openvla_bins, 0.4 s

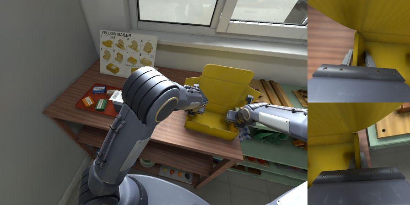R 409 102 684, 15 29 94, 95 23 -22, 9. L 205 47 730, 15 27 95, 94 24 -22, 37. Base. Head 18 48. Camera 596, 0 -67 -74

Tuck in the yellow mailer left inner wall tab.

128 128 128 128 128 128 19 123 126 128 128 129 128 20 128 128 128 128 128
